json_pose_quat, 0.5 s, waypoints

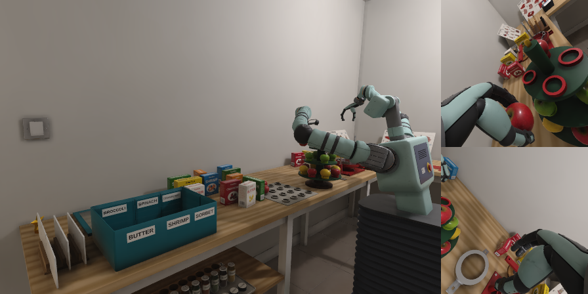R 455 -299 413, 0 0 -100, 100 0 0, 51, tips 12 7 104, 18 71 105, 4 71 105. L 560 45 278, -1 0 -100, -53 85 1, 45, tips 13 -8 104, 18 -65 105, 3 -66 105. Base. Camera -306 1463 479, 75 -64 -15, -65 -76 1
{"right": {"position": [0.455, -0.299, 0.413], "rotation": [0.001, 0.706, 0.708, 0.000], "gripper": 0.051, "thumb": [0.012, 0.007, 0.104], "index": [0.018, 0.071, 0.105], "middle": [0.004, 0.071, 0.105]}, "left": {"position": [0.560, 0.045, 0.278], "rotation": [0.002, 0.274, -0.962, -0.003], "gripper": 0.045, "thumb": [0.013, -0.008, 0.104], "index": [0.018, -0.065, 0.105], "middle": [0.003, -0.066, 0.105]}, "base": [0.000, 0.000, 0.000]}

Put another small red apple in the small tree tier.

{"right": {"position": [0.454, -0.300, 0.413], "gripper": 0.052, "thumb": [0.012, 0.006, 0.104], "middle": [0.003, 0.071, 0.105]}, "left": {"position": [0.545, -0.052, 0.291], "rotation": [0.001, 0.264, -0.965, 0.001], "gripper": 0.030, "thumb": [0.013, -0.020, 0.103], "index": [0.018, -0.057, 0.104], "middle": [0.003, -0.061, 0.104]}, "base": [0.000, 0.000, -0.001]}
